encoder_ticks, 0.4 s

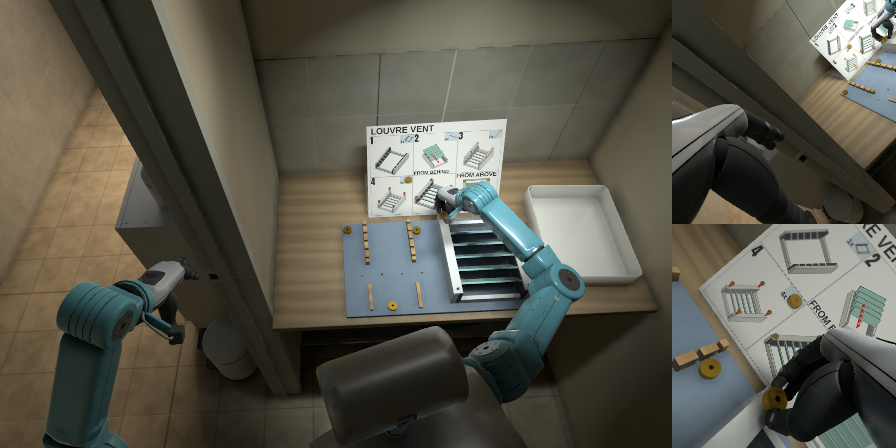R joints 45 70 -22 89 61 -67 19, 556 -520 94, 0 0 -100, 98 -19 0, 18, tips 11 30 124, 21 64 125, 4 63 125. L joints 140 44 -65 85 108 -106 20, 434 217 509, 0 0 -100, -82 57 0, 96, tips 15 12 123, 21 -106 124, 4 -106 125. Torso joints 225. Base. Camera 1 135 1216, 51 -26 -82, -51 -86 -4
2555,2846,1793,3064,2743,1290,2267,18,11,30,124,21,64,125,4,63,125,3646,2549,1311,3013,3281,843,2274,96,15,12,123,21,-106,124,4,-106,125,225,0,0,2048

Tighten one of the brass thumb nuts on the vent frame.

2673,2695,1726,3076,2379,935,2837,4,14,34,123,21,62,125,4,62,124,3646,2548,1311,3012,3281,843,2273,96,15,12,123,21,-106,124,4,-106,125,225,0,0,2048
